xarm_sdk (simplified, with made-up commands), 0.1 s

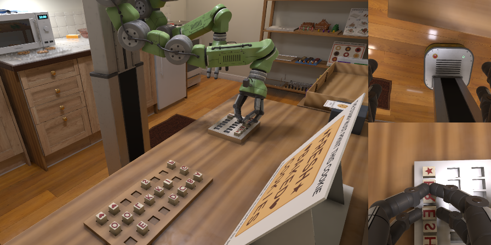R 569 -136 59, -8 -46 -88, -99 16 0, 0, tips 18 -6 146, 18 7 146, -18 15 146, -18 -17 146. L 343 182 127, 0 0 -100, 0 -100 0, 126, tips 18 74 147, 18 -74 147, -18 -74 147, -18 74 147. Base. Camera 773 -978 486, -42 78 -46, 89 46 -2
right.set_servo_cartesian([569.3, -136.0, 59.0, 179.8, -28.0, -99.3])
right.set_gripper_position(0)
right.move_thumb(18.4, -6.3, 145.9)
right.move_index(18.4, 6.7, 145.8)
right.move_middle(-18.4, 15.3, 146.4)
right.move_ring(-18.4, -17.1, 146.3)
left.set_servo_cartesian([343.5, 181.9, 127.0, 180.0, 0.1, 0.0])
left.set_gripper_position(850)
left.move_thumb(18.4, 74.0, 146.6)
left.move_index(18.4, -74.1, 146.5)
left.move_middle(-18.4, -74.1, 146.5)
left.move_ring(-18.4, 74.1, 146.5)
base.move(0.0, 0.0, 0.0)

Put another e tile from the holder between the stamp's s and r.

right.set_servo_cartesian([569.6, -135.9, 51.2, 180.0, -28.0, -99.4])
right.move_thumb(18.4, -4.2, 145.0)
right.move_index(18.4, 3.3, 144.4)
right.move_middle(-18.4, 9.8, 145.0)
right.move_ring(-18.4, -12.2, 145.4)
left.set_servo_cartesian([343.6, 182.1, 126.9, 180.0, 0.0, 0.0])
base.move(-0.1, 0.0, 0.0)
